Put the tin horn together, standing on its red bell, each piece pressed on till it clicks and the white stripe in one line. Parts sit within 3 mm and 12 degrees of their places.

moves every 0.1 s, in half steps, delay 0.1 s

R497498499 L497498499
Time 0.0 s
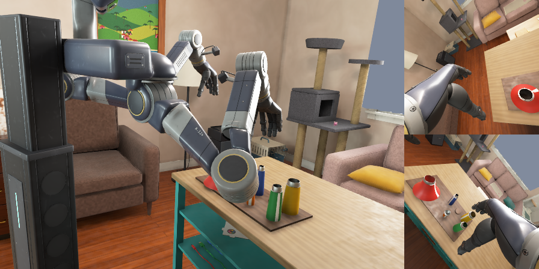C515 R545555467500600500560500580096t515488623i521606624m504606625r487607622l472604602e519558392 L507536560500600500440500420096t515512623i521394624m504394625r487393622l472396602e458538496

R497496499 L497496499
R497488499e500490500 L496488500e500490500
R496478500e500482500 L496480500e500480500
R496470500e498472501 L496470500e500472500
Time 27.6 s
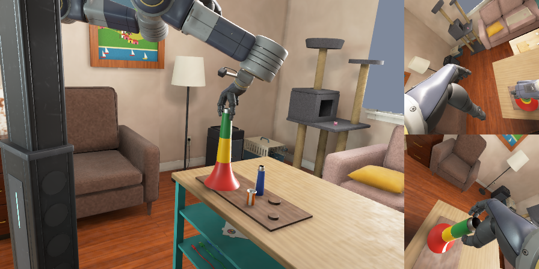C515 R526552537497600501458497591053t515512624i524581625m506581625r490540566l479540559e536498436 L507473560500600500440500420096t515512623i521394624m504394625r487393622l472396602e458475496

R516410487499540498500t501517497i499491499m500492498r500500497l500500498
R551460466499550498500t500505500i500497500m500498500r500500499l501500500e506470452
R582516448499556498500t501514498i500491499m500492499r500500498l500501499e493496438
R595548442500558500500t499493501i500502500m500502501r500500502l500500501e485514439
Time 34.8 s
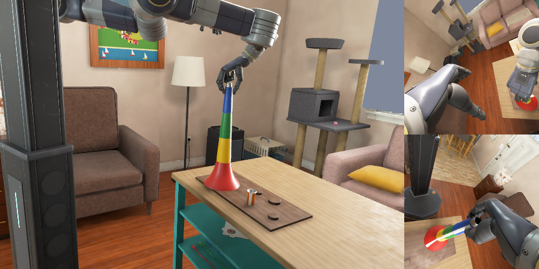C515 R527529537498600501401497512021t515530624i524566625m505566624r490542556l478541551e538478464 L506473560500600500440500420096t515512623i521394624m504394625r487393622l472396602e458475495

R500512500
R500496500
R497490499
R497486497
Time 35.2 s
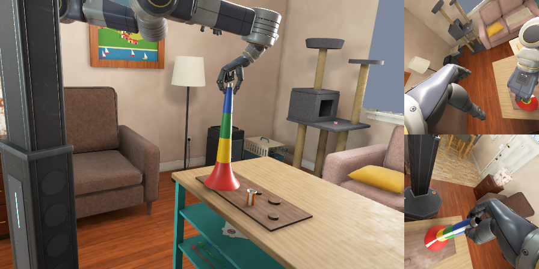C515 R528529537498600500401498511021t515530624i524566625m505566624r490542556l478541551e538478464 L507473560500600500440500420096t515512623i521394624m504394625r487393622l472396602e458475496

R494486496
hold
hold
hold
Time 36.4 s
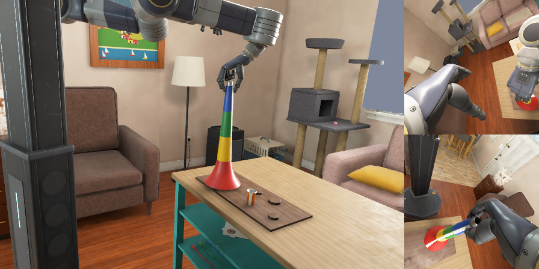C515 R528528537498600500401498512022t515529624i524566625m505566625r490542556l478541551e538478463 L507473560500600500440500420096t515512623i521394624m504394625r487393622l472396602e458475495

Rt500498500i500502500m500502500r500499500l500499500
R497504499t500497500i500504500m500504500
Rt500493500i500506500m500507500r500500501l501500501
Rt500489500i499510500m500508500r500499502
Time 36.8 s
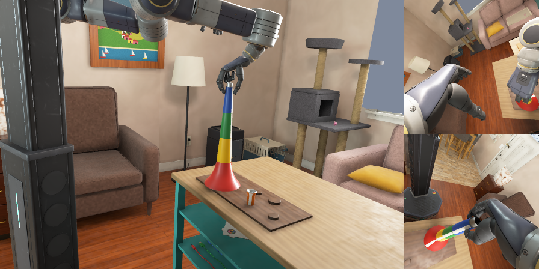C515 R527529536498600500401498512027t515526624i525569626m505569625r490541556l478541551e538478463 L507473560500600500440500420096t515512623i521394624m504394625r487393622l472396602e458475495

Rt500492500i499506500m501505500r500499506l501499505
Rt500496500m501503500r500499504l500499504
Ri500499500m501500500
R497482499t500498500i500501500m500503500r500501504l500500502
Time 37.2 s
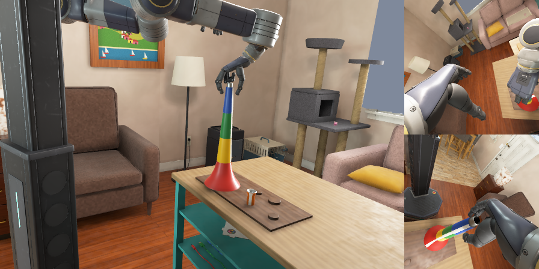C515 R527530537498600500401498512044t515517624i524577626m506576625r490540561l479540555e538478463 L507473560500600500440500420096t515512623i521394624m504394625r487393622l472396602e458475495

R497460499i500502500r500500504
R497430499500506500500r500501503l500500502e506464498
R498406496502518499500r500500502l500500502e512454482
R511412469499530498500e519462447
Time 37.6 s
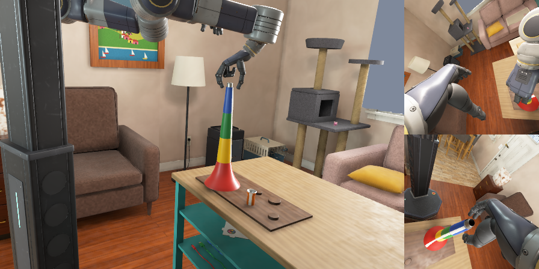C515 R528522537497600500401497513048t515516624i524578626m506578625r490540565l478540557e539474463 L507473560500600500440500420096t515512623i521394624m504394625r487393622l472396602e458475495

R528440434500538500500e523482406
R545468407500542500500l501500501e519498381
R551488396500544500500e509504372
R552508398500544500500e496512373
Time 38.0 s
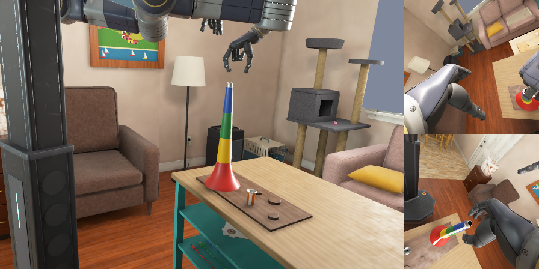C515 R534508524499600501408498539048t515515624i524578626m506579625r490540566l478540559e543469444 L507473560500600500440500420096t515512623i521394624m504394625r487393622l472396602e458475495

R548530404500544500500e484522381
R539556418498544501500
R530580433497544499500
R522600449499544498500e466556430
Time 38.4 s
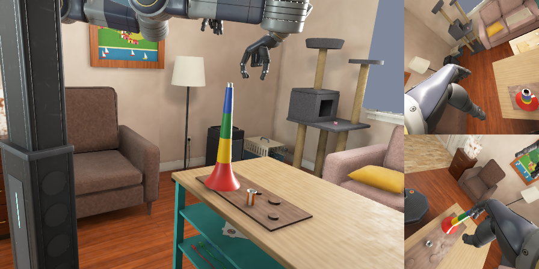C515 R545514503499600502426498568048t515515624i524578626m506579625r490540566l479540559e540474417 L507473560500600500440500420096t515512623i521394624m504394625r487393622l472396602e458475496

R516608465500544500500e465554443
R510614476500544500500e465558458
R505616485499544498500e463562468
R501616491499544498500e464556476
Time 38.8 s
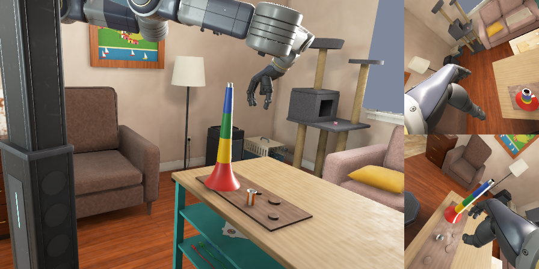C515 R549538495499600501453499588048t515515624i524578626m506579625r490540566l479540559e532486404 L507473560500600500440500420096t515512623i521394624m504394625r487393622l472396602e458476496

R498616496499544498500e465554484
R497616497499544498500e466554492
R497616499499544498500e467554499
R497616499499544498500e467556505
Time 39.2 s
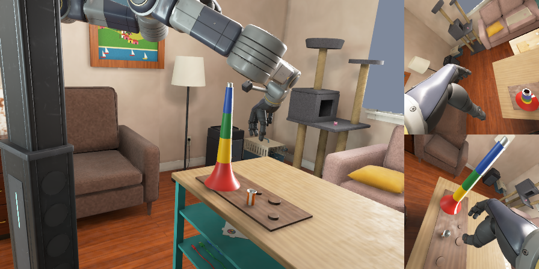C515 R550564494500600500485500599048t515515624i524578626m506579625r490540566l479540559e524499400 L507473560500600500440500420096t515512623i521394624m504394625r487393622l472396602e458475496

R497616499499544498500e468556511
R497610499500542500500e468556518
R497604499500538500500e467554525
R497588499499528498500e472546525
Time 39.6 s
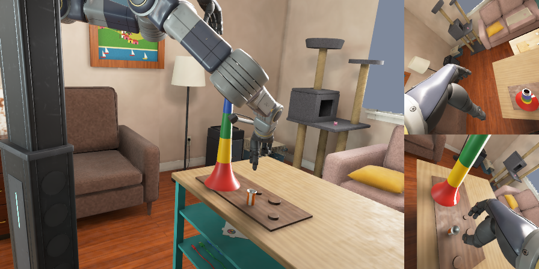C515 R550589494499600500517500598048t515515624i524578626m506579625r490540566l479540559e517511402 L507473560500600500440500420096t515512623i521394624m504394625r487393622l472396602e458475496

R496564500499514498500e482532523
R497536499499506498500e492516517
R500512500
hold
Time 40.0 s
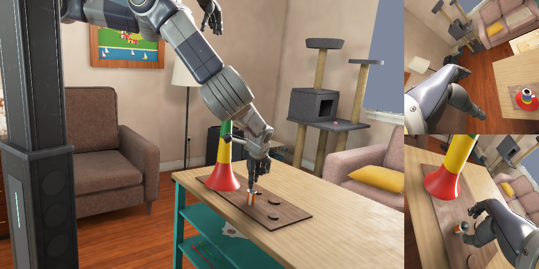C515 R550604494500600500531500595048t515515624i524578626m506579625r490540566l479540559e512518407 L507473560500600500440500420096t515512623i521394624m504394625r487393622l472396602e458475496

R497498499
hold
R496508500
R498524501t500501500i500499500
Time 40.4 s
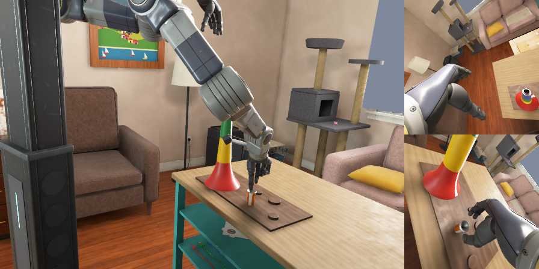C515 R550605493500600500531500595048t515515624i524578626m506579625r490540566l479540559e512518407 L507473560500600500440500420096t515512623i521394624m504394625r487393622l472396602e458475496

R498538501t500505500i500495500m500496500
R498546501502500499500
R498546501t500505500i500495500m500495500
R498536501t500504500i500494500m500496500
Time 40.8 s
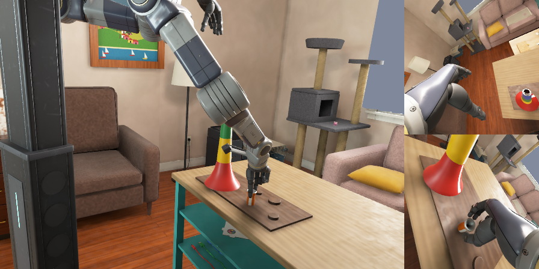C515 R550614494500600500531500595040t515519624i524574626m506575625r490540566l479540559e511521411 L507473560500600500440500420096t515512623i521394624m504394625r487393622l472396602e458475496

R497520499t500504500i500494500m500496500
R496506500i500494500m500496500
Rt500504500i500494500m500496500
Rt500504500i500494500m500496500
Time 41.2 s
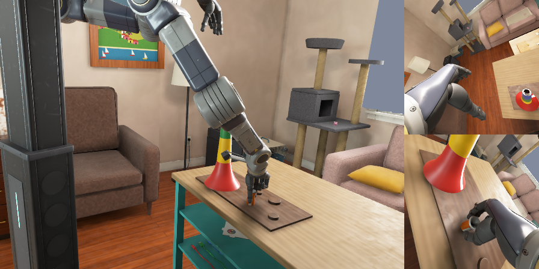C515 R550618494500600500531500595031t515523624i524567626m506570625r490540566l479540559e509524414 L507473560500600500440500420096t515512623i521394624m504394625r487393622l472396602e458475496

Rt500504500i500494500m500496500
Rt500504500i500494500m500496500
Rt500499500i500499499m500496500
R497498499m500496500
